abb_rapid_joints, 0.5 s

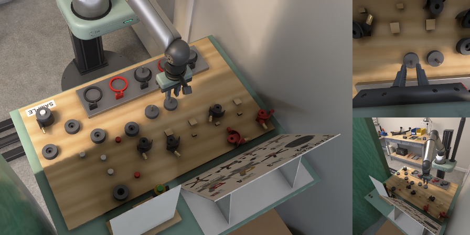R joints 9 36 23 89 -16 58 18, 605 62 876, 0 -1 -100, 0 -100 1, 22. Torso joints 423. Camera 1214 -358 1988, -41 30 -86, 49 87 7
MoveAbsJ [9.4,36.4,23.0,88.7,-16.2,58.3,18.2], vmax, fine, tool0;
g_MoveTo 22.4;
Set_torso [422.7];

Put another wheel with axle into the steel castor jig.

MoveAbsJ [9.0,37.6,22.3,90.4,-16.7,55.3,18.7], vmax, fine, tool0;
